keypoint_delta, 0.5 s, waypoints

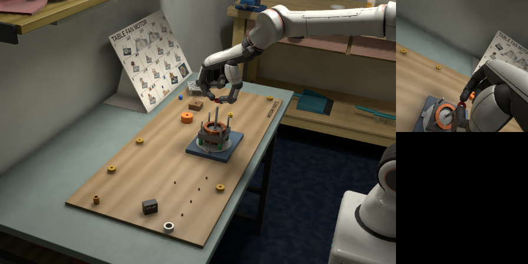R 81 592 1204, -5 100 -5, -85 -1 53, 4, tips 25 47 155, 26 82 157, 10 63 94, -14 60 83, -31 58 76. Base. Camera 766, 2 50 86, 100 -4 0

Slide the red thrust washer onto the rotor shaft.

R504525503490499496498499491t500503499i500496498m499500501r500500501l501499501 B500500500
